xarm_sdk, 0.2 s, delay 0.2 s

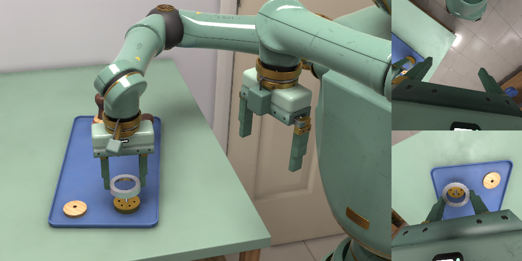R 549 -267 67, 0 0 -100, 89 -45 -1, 57. L 411 -28 229, 0 0 -100, 0 100 0, 110. Base. Camera 1018 555 775, -52 -67 -53, -80 60 3
right.set_servo_cartesian([548.7, -266.8, 66.5, -179.7, 0.0, 63.2])
right.set_gripper_position(441)
left.set_servo_cartesian([411.1, -28.0, 228.8, 180.0, -0.1, -179.8])
left.set_gripper_position(850)
base.move(0.0, 0.0, 0.0)

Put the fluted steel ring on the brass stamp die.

right.set_servo_cartesian([547.7, -267.7, 63.0, -179.8, 0.0, 63.2])
right.set_gripper_position(364)
left.set_servo_cartesian([411.0, -28.0, 228.8, 180.0, 0.0, -179.8])
